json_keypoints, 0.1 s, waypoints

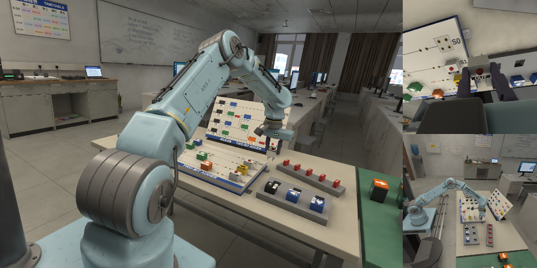R 685 -41 115, 1 0 -100, -1 -100 0, 33. Base. Camera -128 -248 415, 80 52 -31, 56 -83 7
{"arm": {"points": [684.2, -41.2, 235.2, 685.4, -15.0, 115.2, 685.0, -67.5, 115.2]}, "base": [0.0, 0.0, 0.000]}

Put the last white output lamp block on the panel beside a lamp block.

{"arm": {"points": [705.1, 7.8, 226.1, 704.9, 17.9, 106.1, 704.4, -2.2, 106.1]}, "base": [0.0, -0.2, 0.000]}
